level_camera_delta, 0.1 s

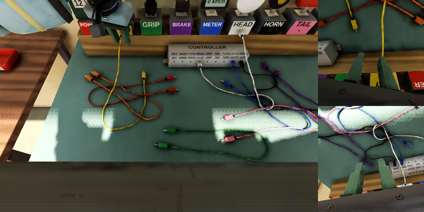R 411 259 243, 0 95 32, -100 0 0, 27. L -117 306 416, 7 96 26, -95 -2 32, 27. Base. Head 0 60. Camera 460, 0 87 50, 100 0 0

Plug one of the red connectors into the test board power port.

R500500500 L524505481498518500500 B500500500
